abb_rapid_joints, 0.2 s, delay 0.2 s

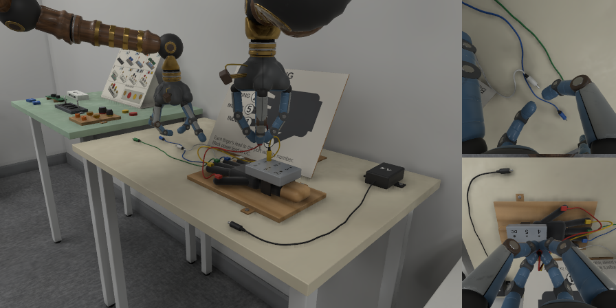R joints 38 56 -87 92 56 -93 7, 684 -132 143, 0 0 -100, 71 70 0, 6, tips 0 -11 178, 12 0 179, 0 14 179, -13 0 178. L joints 46 56 -92 74 58 -79 33, 736 296 47, 0 0 -100, -100 -2 0, 21, tips 0 20 162, 144 0 159, 0 -21 163, -145 0 158. Torso joints 503. Base. Camera 89 -667 373, 65 69 -33, 73 -69 0
T_ROB_R: MoveAbsJ [38.2,55.7,-87.4,91.7,55.8,-92.9,7.1], vmax, fine, tool0;
T_ROB_R: g_MoveTo 5.7;
T_ROB_R: Set_thumb [0.0,-11.5,178.3];
T_ROB_R: Set_index [12.3,0.2,179.2];
T_ROB_R: Set_middle [-0.4,13.9,178.9];
T_ROB_R: Set_ring [-13.1,0.4,178.2];
T_ROB_L: MoveAbsJ [45.5,56.4,-92.2,73.5,57.7,-78.7,33.1], vmax, fine, tool0;
T_ROB_L: g_MoveTo 21.4;
T_ROB_L: Set_thumb [0.0,20.4,162.4];
T_ROB_L: Set_index [144.0,0.0,159.4];
T_ROB_L: Set_middle [0.1,-20.6,162.7];
T_ROB_L: Set_ring [-145.4,0.1,158.0];
Set_torso [503.1];
Set_base [0.0,0.0,0.0];

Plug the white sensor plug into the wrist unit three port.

T_ROB_R: MoveAbsJ [38.0,54.8,-89.2,89.9,54.5,-90.5,6.8], vmax, fine, tool0;
T_ROB_R: g_MoveTo 0.0;
T_ROB_R: Set_thumb [0.0,1.8,170.2];
T_ROB_R: Set_index [-9.9,0.2,165.1];
T_ROB_R: Set_middle [0.5,-7.3,165.8];
T_ROB_R: Set_ring [6.1,0.4,166.1];
T_ROB_L: MoveAbsJ [43.9,54.6,-92.4,69.1,56.9,-75.9,30.1], vmax, fine, tool0;
T_ROB_L: g_MoveTo 16.9;
T_ROB_L: Set_thumb [0.0,18.8,161.4];
T_ROB_L: Set_index [145.0,0.0,157.9];
T_ROB_L: Set_middle [0.1,-17.2,161.7];
T_ROB_L: Set_ring [-145.0,0.1,158.3];
